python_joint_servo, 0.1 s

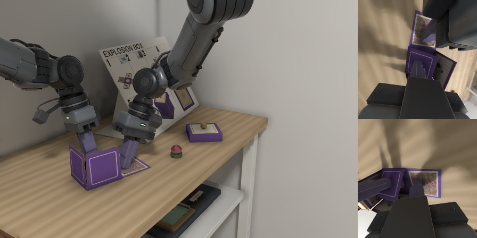R joints 19 2 -26 40 -56 -49 32, 351 -46 15, -25 32 -91, 55 -73 -41, 0. L joints -4 -7 -13 73 -26 -71 -16, 325 27 46, -11 -25 -96, -79 -57 24, 0. Torso joints 786. Base. Camera -436 -154 410, 94 -4 -33, -4 -100 0
right.servo_j([0.337, 0.032, -0.448, 0.701, -0.972, -0.848, 0.556])
right.gripper.move(0.000)
left.servo_j([-0.072, -0.114, -0.225, 1.266, -0.460, -1.244, -0.271])
left.gripper.move(0.000)
torso.move(0.786)
base.move(0.000, 0.000, 0.000)

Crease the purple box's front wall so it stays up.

right.servo_j([0.335, 0.030, -0.453, 0.693, -0.958, -0.843, 0.549])
left.servo_j([-0.064, -0.102, -0.263, 1.208, -0.426, -1.185, -0.271])
